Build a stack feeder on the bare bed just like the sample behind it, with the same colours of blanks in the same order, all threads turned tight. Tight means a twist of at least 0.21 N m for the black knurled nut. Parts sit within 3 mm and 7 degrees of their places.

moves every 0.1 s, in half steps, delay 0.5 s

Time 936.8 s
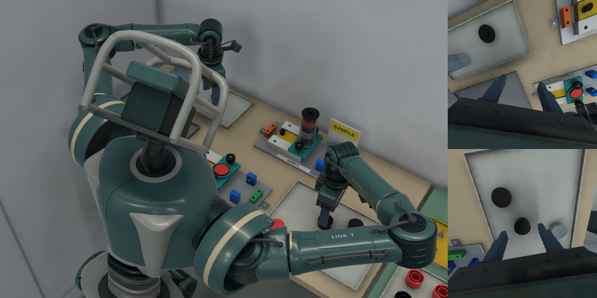C547 R572783466500600500450500413063e592709396 L494760557500600499540499409066e420713552

L460504577501452502500
L471510559503458501500
L484516535503474501500
L493518517
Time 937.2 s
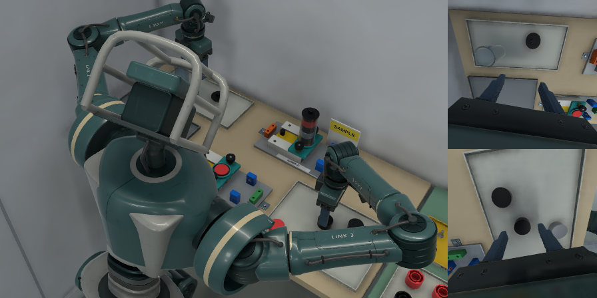C547 R572783466500600500450500413063e592710396 L482757582501600499573499431070e414714551

L498512505503498501500
hold
L502502499500500500500
hold
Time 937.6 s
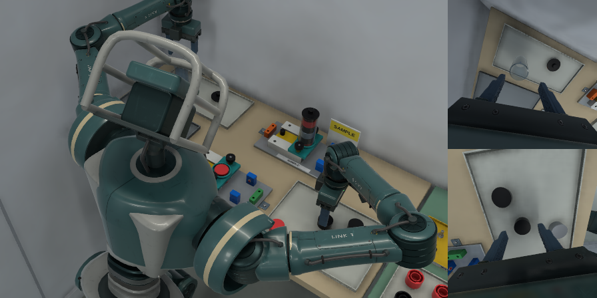C547 R572783466500600500450500413063e592710396 L473757598500600499592499461070e416714552

hold
hold
R500510500500500500496
R498522501500500500493
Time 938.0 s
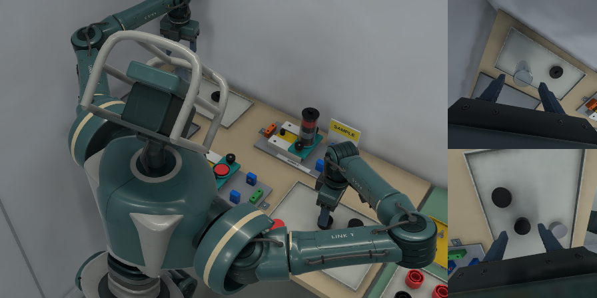C547 R572783466500600500450500413063e592710396 L472759601500600501594500466070e416715552

R497534504
R497540504
R498534501
R500522500
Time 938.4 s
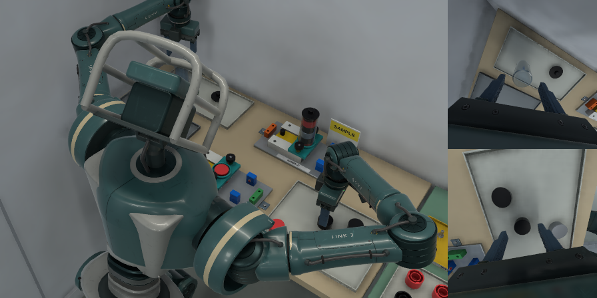C547 R572783466500600500450500413063e592710396 L472760601500600500594500466070e416715552

hold
hold
R500500500
R500500500500500500475
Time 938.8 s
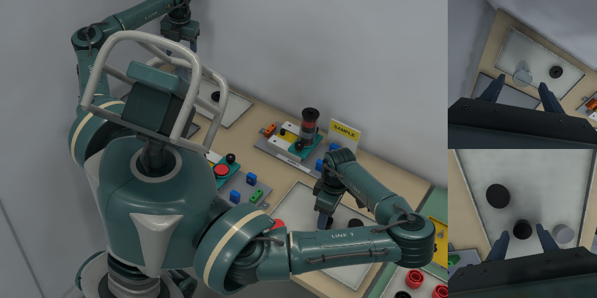C547 R572790467500600500450500413056e592712398 L472760601500600500594500466070e416715552

hold
hold
hold
hold
